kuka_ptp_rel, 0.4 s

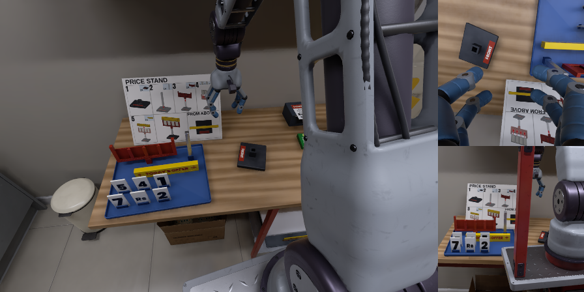R joints 1 29 105 0 47 -88, 745 -13 1084, -1 0 -100, 5 100 0, 63, tips 18 -43 147, 18 35 147, -18 35 147, -18 -35 147. Torso joints 534. Base. Head -17 47. Camera 213 167 1505, 65 -19 -73, -29 -96 0

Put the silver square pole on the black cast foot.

PTP_REL {A1 -5.83, A2 5.31, A3 -5.99, A4 -0.25, A5 0.45, A6 7.31}
GRIP(36.3)
SET_thumb({thumb_x 0.0, thumb_y 12.5, thumb_z 0.0})
SET_index({index_x 0.0, index_y -7.5, index_z 0.0})
SET_middle({middle_x 0.0, middle_y -7.5, middle_z 0.0})
SET_ring({ring_x 0.0, ring_y 7.5, ring_z 0.0})
